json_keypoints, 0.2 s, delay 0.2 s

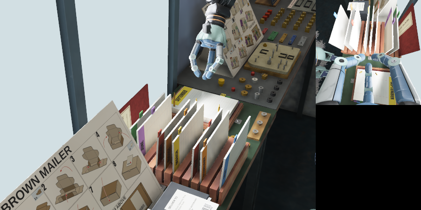R 420 166 219, -27 61 -75, 93 -5 -37, 19, tips 0 -18 146, 15 8 146, -15 9 146. Base. Camera -257 1131 894, 55 -62 -56, -74 -67 0
{"arm": {"points": [451.7, 92.9, 308.9, 401.8, 167.0, 226.4, 437.9, 165.0, 212.0], "thumb": [0.0, -17.8, 146.5], "index": [15.2, 8.4, 146.5], "middle": [-14.7, 9.1, 146.3]}, "base": [0.0, 0.0, 0.000]}

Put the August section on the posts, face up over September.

{"arm": {"points": [425.2, 177.3, 328.7, 383.2, 231.6, 228.3, 421.4, 235.1, 221.8], "thumb": [0.0, -17.6, 146.4], "index": [15.3, 8.4, 146.4], "middle": [-14.1, 8.3, 146.0]}}
